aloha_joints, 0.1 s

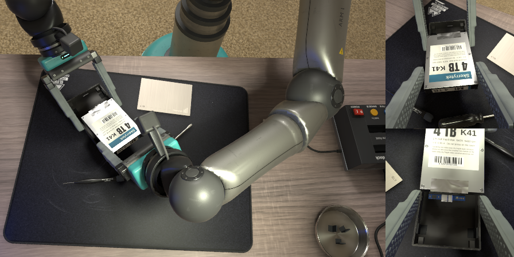R joints 63 34 -79 95 -93 47 -29, 439 55 23, 12 68 -72, 98 -18 -1, 77. L joints 51 39 -37 71 101 -95 101, 453 139 75, -13 -73 -68, -98 18 0, 69. Torso joints 131. Camera 584 301 632, -38 -13 -92, -63 76 16
[0.893, 0.680, -0.654, 1.242, 1.761, -1.653, 1.771, 0.87, 1.100, 0.588, -1.380, 1.650, -1.621, 0.822, -0.498, 0.97, 0.131]

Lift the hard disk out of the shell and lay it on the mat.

[0.798, 0.776, -0.546, 1.213, 1.877, -1.644, 1.713, 0.74, 1.097, 0.590, -1.393, 1.640, -1.633, 0.833, -0.498, 0.85, 0.131]
